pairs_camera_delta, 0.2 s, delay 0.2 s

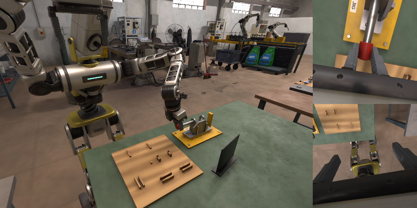R -203 -174 447, -1 90 44, -78 27 -57, 110. L 113 112 784, 27 77 58, 52 39 -76, 25. Base. Camera 534, 2 -90 -44

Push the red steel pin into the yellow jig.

R: position x=+0 y=+0 z=+0 | L: position x=+18 y=-5 z=+10 rotation rx=+0.1 ry=+0.1 rz=-0.2 grip=-25 | base forward=+0 left=+0 turn_left=+0.0
